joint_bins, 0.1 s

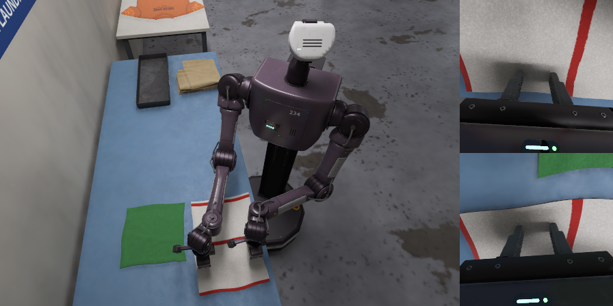R joints 32 -7 -15 64 23 -96 -131, 597 -116 21, 0 0 -100, -83 -56 0, 42. L joints 22 -1 -40 82 52 -106 111, 489 44 22, 0 1 -100, -83 -56 -1, 42. Torso joints 756. Base. Camera 823 96 1105, -55 -25 -80, -41 91 0

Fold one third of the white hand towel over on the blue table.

128 128 128 128 128 129 128 96 127 127 129 127 128 129 127 97 128 128 128 128
